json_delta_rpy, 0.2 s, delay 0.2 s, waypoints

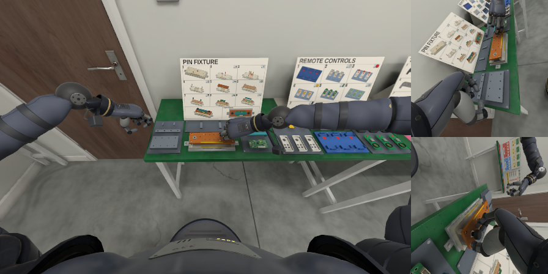R 507 -111 874, 54 14 -83, -24 97 0, 31, tips 15 24 125, 24 70 125, 7 69 125, -10 40 66, -21 39 60. L 493 261 925, 0 0 -100, -58 81 -1, 11, tips 18 -28 106, 17 -66 108, 7 -43 74, -10 -40 66, -21 -39 59. Base. Head 0 52. Camera 125 -1 1347, 62 0 -79, 0 -100 0

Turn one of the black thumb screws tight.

{"right": {"position": {"x": -0.4, "y": -1.2, "z": -0.2}, "rotation": {"roll": 2.2, "pitch": -10.2, "yaw": 20.4}, "grip": 0.33, "thumb": {"thumb_x": -0.6, "thumb_y": -0.2, "thumb_z": 0.0}, "index": {"index_x": 0.3, "index_y": 0.4, "index_z": -0.1}, "middle": {"middle_x": 0.0, "middle_y": -0.5, "middle_z": -0.1}, "ring": {"ring_x": -0.1, "ring_y": 0.2, "ring_z": -1.3}, "little": {"little_x": 0.6, "little_y": 0.4, "little_z": -1.0}}, "left": {"position": {"x": -0.2, "y": 0.6, "z": -0.8}, "rotation": {"roll": 0.0, "pitch": 0.0, "yaw": 0.6}, "thumb": {"thumb_x": -0.1, "thumb_y": 0.2, "thumb_z": 0.0}, "index": {"index_x": 0.0, "index_y": 0.0, "index_z": -0.1}, "middle": {"middle_x": 0.0, "middle_y": -0.1, "middle_z": 0.2}, "ring": {"ring_x": 0.0, "ring_y": 0.0, "ring_z": -0.2}, "little": {"little_x": 0.2, "little_y": 0.0, "little_z": -0.3}}, "base": {"forward": 0.4, "left": 0.0, "turn_left": 0.0}, "head": {"pan": -0.1, "tilt": 0.0}}
